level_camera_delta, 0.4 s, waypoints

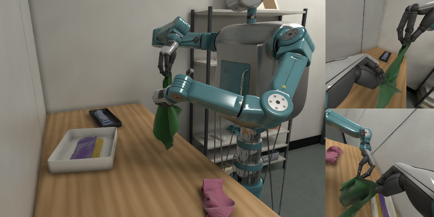R 13 159 1052, -9 99 -3, -56 -8 -83, 0, tips 15 41 125, 22 50 126, 4 48 125. L 20 267 964, 30 60 74, 92 1 -39, 0, tips 13 -43 123, 24 -52 125, 5 -55 125. Base. Camera 532, -1 29 96, 100 2 0

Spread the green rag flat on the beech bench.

R507495501502498502500t503528488i497481491m501493496 L502504506505494497500t502504500i497498500m499498500 B500500500
